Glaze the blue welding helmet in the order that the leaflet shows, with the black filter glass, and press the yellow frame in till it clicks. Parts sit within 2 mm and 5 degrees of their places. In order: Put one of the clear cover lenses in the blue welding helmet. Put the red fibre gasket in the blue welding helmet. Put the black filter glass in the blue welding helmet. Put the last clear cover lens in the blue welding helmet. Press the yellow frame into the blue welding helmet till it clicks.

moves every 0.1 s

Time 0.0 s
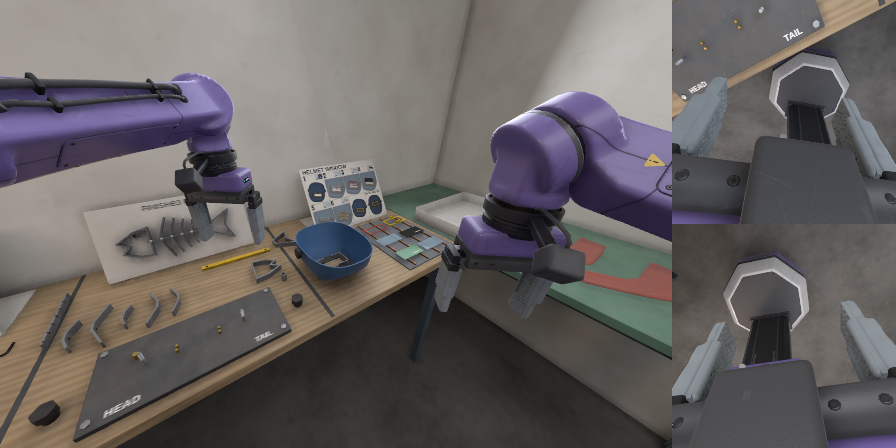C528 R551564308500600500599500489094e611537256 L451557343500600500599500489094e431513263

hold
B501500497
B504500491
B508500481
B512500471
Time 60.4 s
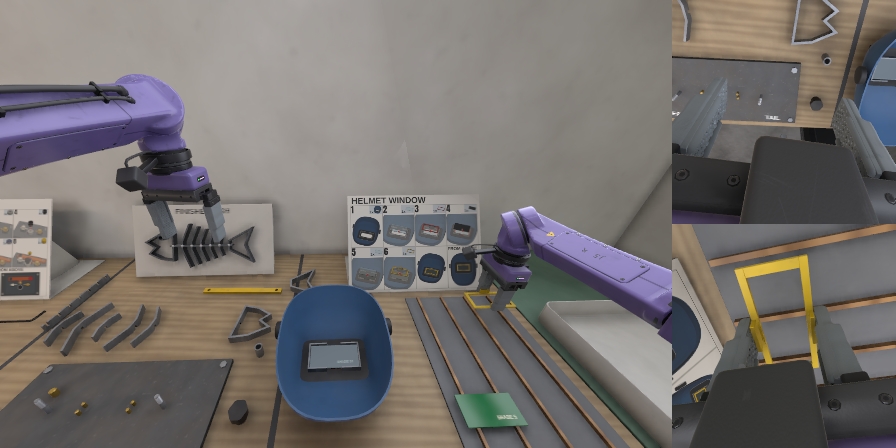C528 R599611357500600501503501400050e613560274 L431557345500600500599500489094e422515263

R441467483501500499500
R436474481
R433480480501500500500
R431484479501500500500e490492506
R430488479501500499500
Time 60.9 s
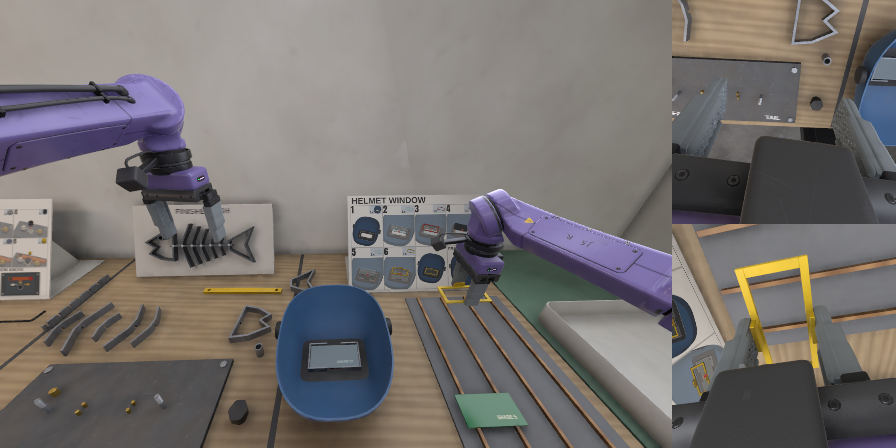C528 R575601350502600503503503400050e610554273 L431557345500600500599500489094e422515263

R430490479
R430492480501500499500
R429494479
R429496479502500500500
R429497479
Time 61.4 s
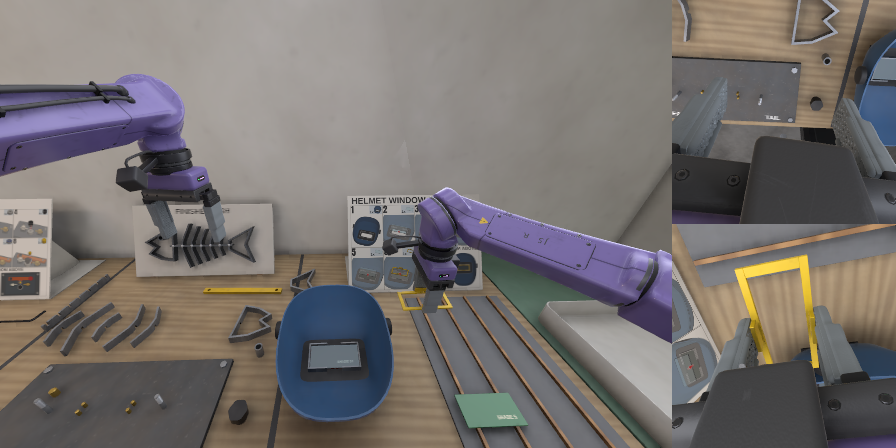C528 R547597342503600504503504400050e602550279 L431557345500600500599500489094e422515263

R429498479502499500500
R429499479
R429500479501500499500
R430501479502500499500
R432507480
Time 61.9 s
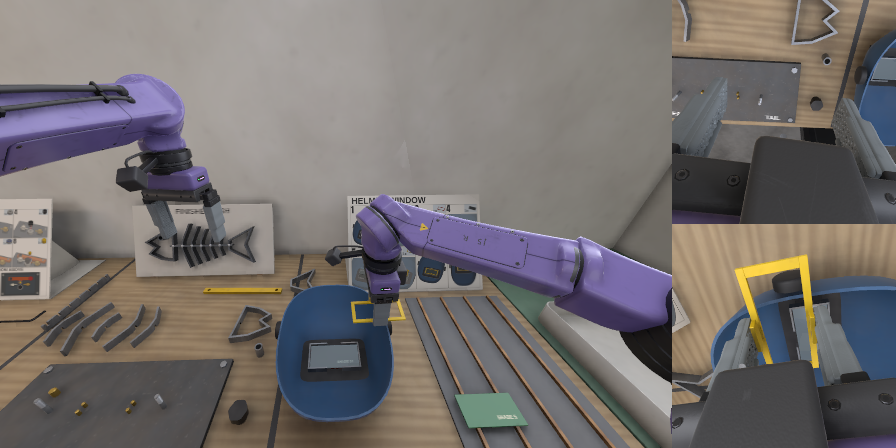C528 R519597334505600506503506400050e587548286 L431557345500600500599500489094e422515263

R437517481
R449535485501500500500
R464550490501500500500e478527518
R479557495502499500500
R490555497
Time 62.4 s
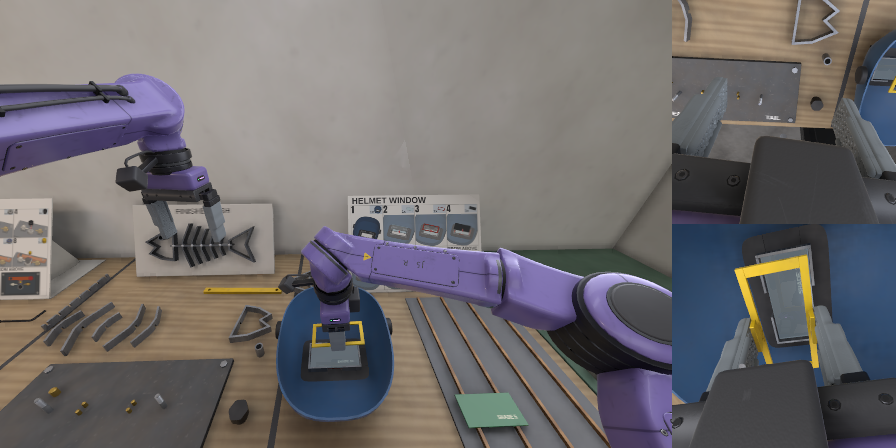C528 R501610329506600508503508400050e575554293 L431557345500600500599500489094e422515263

R496542498
R499528499
R500515500
hold
R501503500
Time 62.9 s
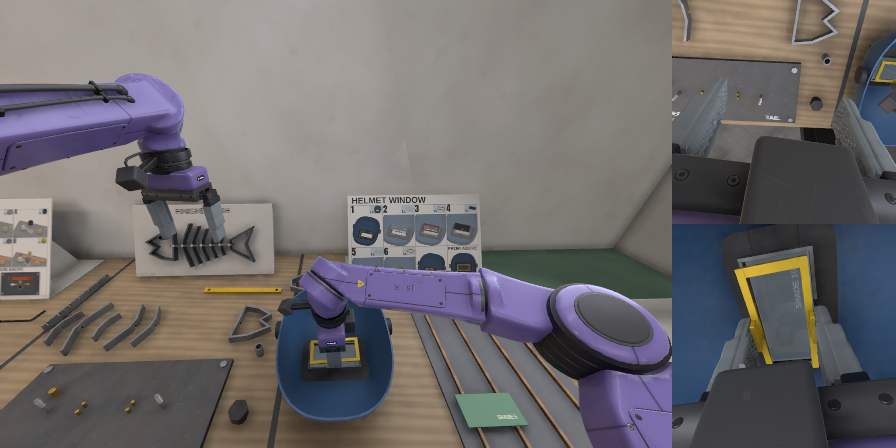C528 R499622329505599509504509400050e575560295 L431557345500600500599500489094e422515263

hold
hold
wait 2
R500502500
R500503500500501500500
R500504500
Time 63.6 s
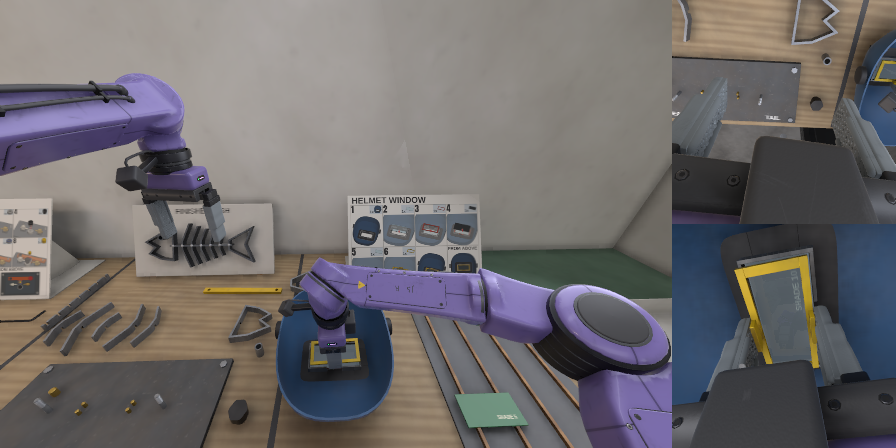C528 R500622329505599509504509400050e575560295 L431557345500600500599500489094e422515263

R499504500
R499503499
R498502498
R499502498497500500500
R499503499495500500500
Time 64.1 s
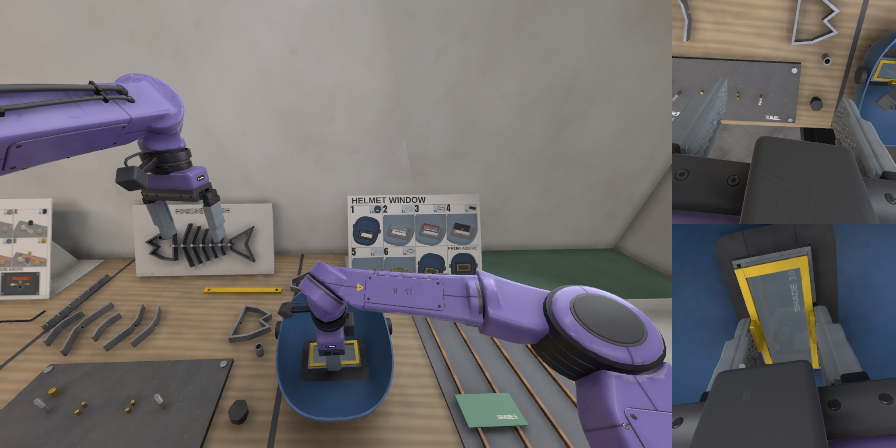C528 R499623328506599508503508400050e575561295 L431557345500600500599500489094e422515263

R500503500493500501500
R500504501493500503500
R500503501494500504500
R500503500497500505500
hold
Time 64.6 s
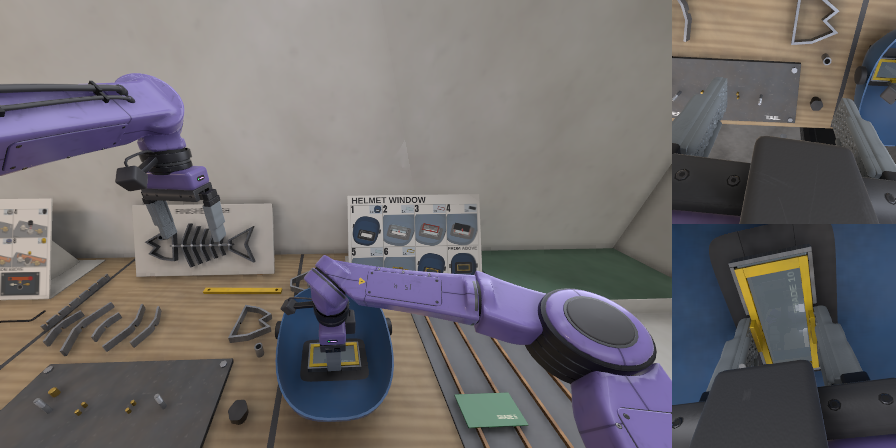C528 R499625329502600500503500400050e575563296 L431557345500600500599500489094e422515263

R500502500
hold
hold
R500503500
R500504500
R500505500
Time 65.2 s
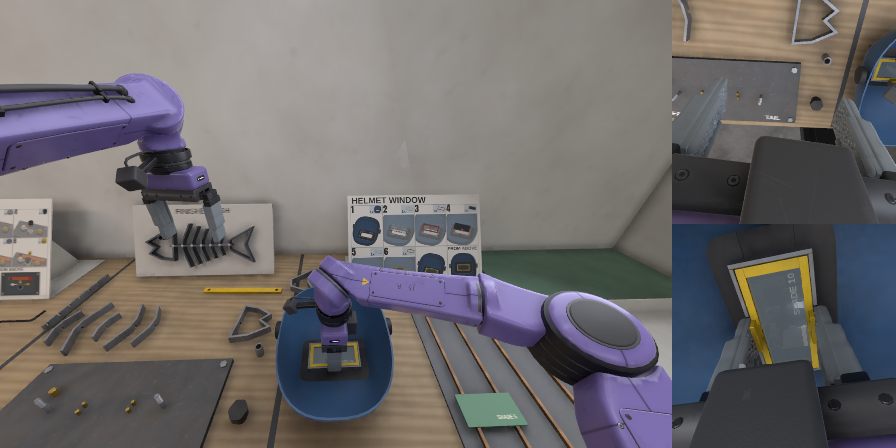C528 R499625329500600500503500400050e576564296 L431557345500600500599500489094e422515263

R500506500500500500500
hold
R500507500
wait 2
R500504500
R500502500
R500500500
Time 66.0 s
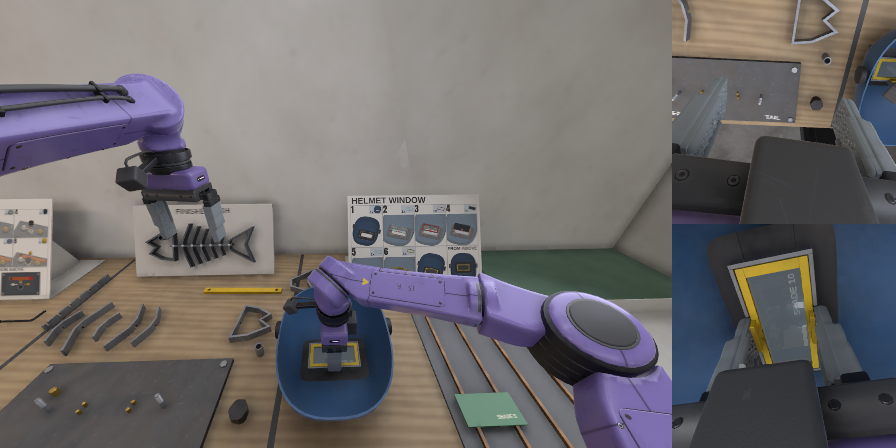C528 R499625329500600500503500400050e576564296 L431557345500600500599500489094e422515263

R500499500
R500498500
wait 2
R500499500
R500500500500500500520
hold
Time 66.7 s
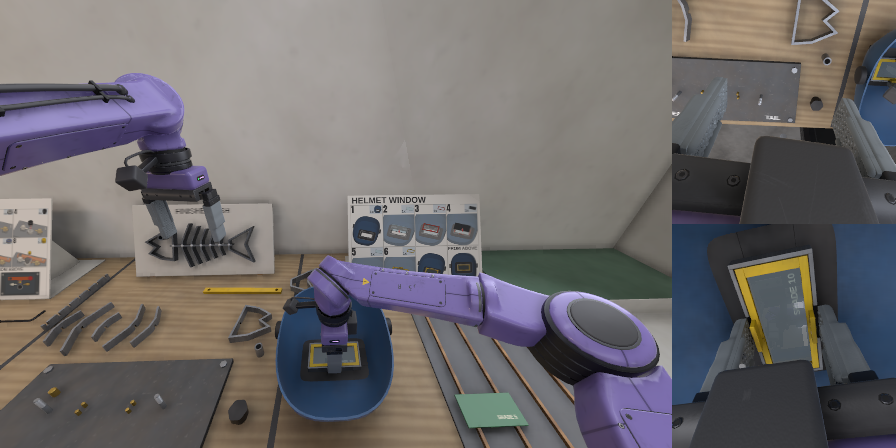C528 R499625329500600500503500400070e576564296 L431557345500600500599500489094e422515263

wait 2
R500499500
R500490500
R500478499
R500461499
R501447499
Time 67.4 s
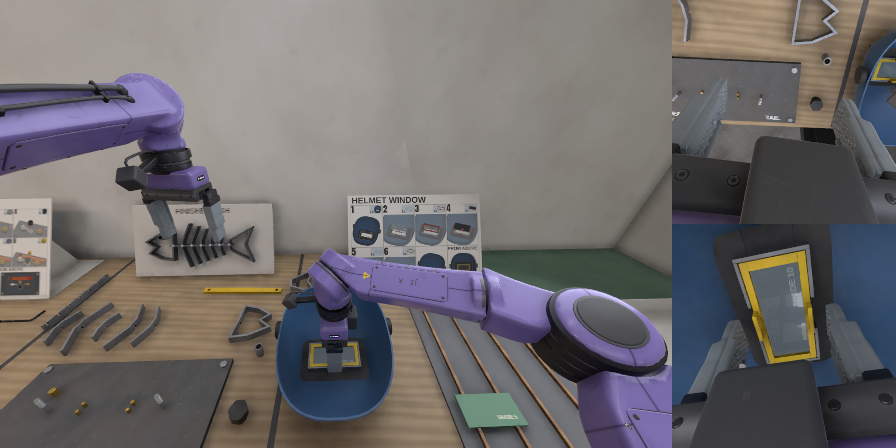C528 R499620328500600500503500400070e576561295 L431557345500600500599500489094e422515263

R504438499
R509434497
R519436494
R530442491
R543453487
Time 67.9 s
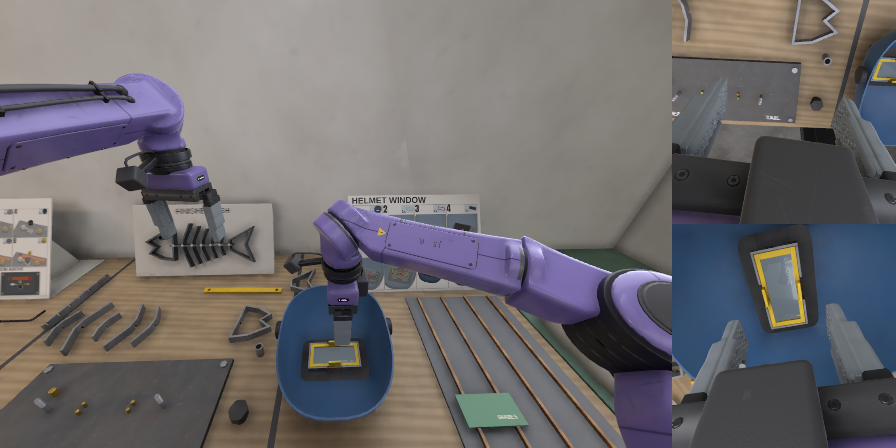C528 R504595327500600500503500400070e579548289 L431557345500600500599500489094e422515263

R553465484
R560479482
R562489481
R555496483
R544499486
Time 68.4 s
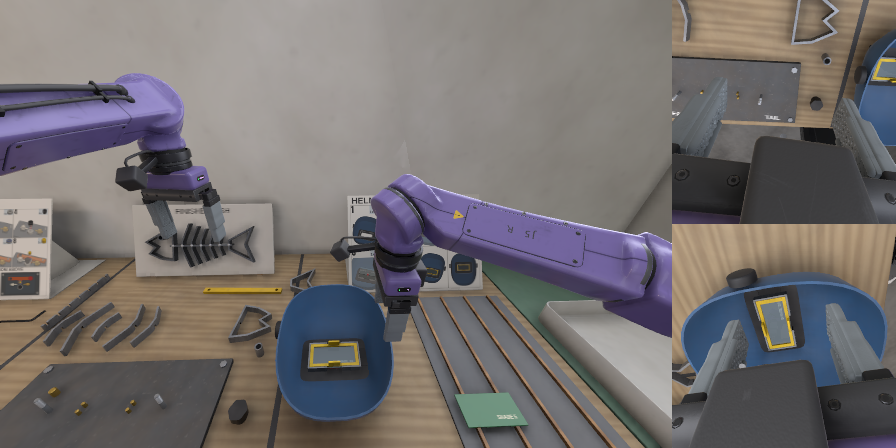C528 R525586321500600501503501400070e597545279 L431557345500600500599500489094e422515263

R529501491
hold
hold
hold
hold
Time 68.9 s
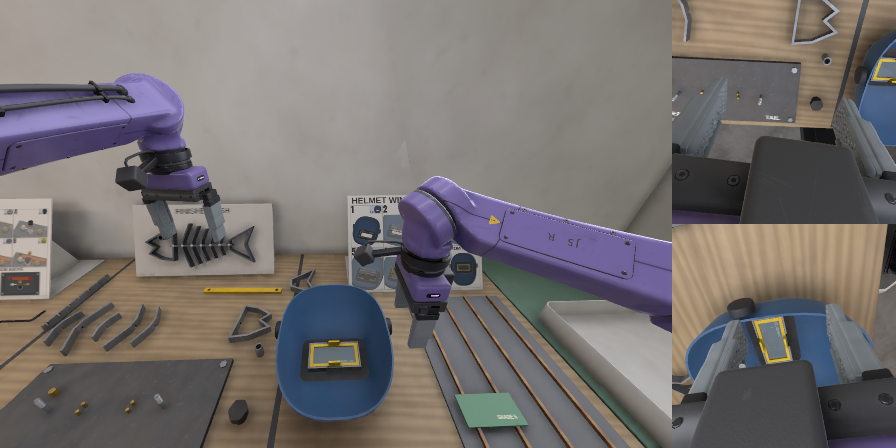C528 R533586319500600500503500400070e603545275 L431557345500600500599500489094e422515263

hold
hold
hold
hold
hold
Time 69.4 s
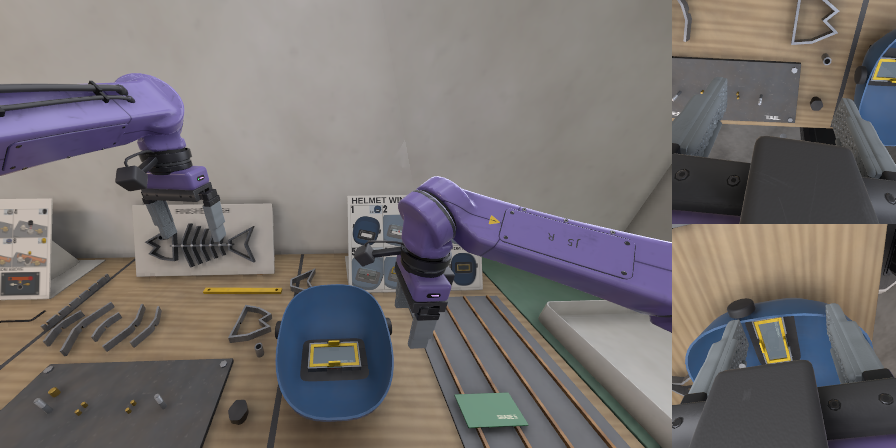C528 R533586319500600500503500400070e603545275 L431557345500600500599500489094e422515263

hold
hold
hold
hold
hold
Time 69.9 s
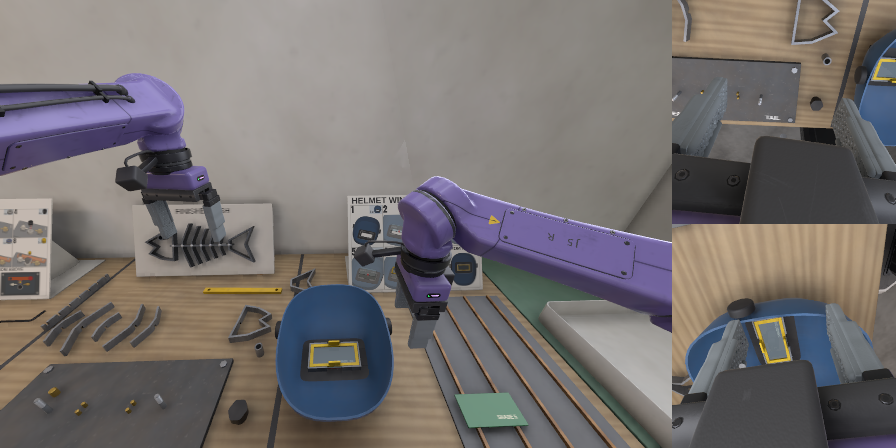C528 R533586319500600500503500400070e603545275 L431557345500600500599500489094e422515263

done
